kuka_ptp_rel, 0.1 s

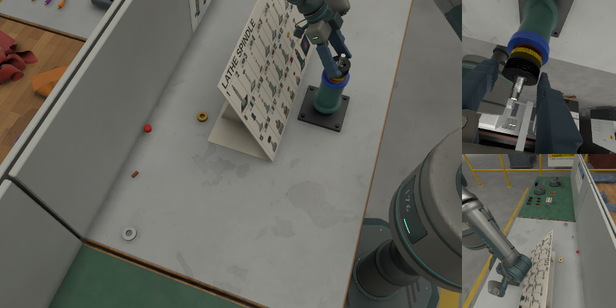R joints 51 59 80 -18 80 162, 287 -437 222, -61 27 -75, -40 -92 0, 67. Torso joints 344. Base. Camera 591 341 1116, 0 -46 -89, -100 -2 1

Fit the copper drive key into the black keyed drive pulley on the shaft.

PTP_REL {A1 -0.29, A2 -0.46, A3 -1.10, A4 0.26, A5 1.54, A6 -0.29}
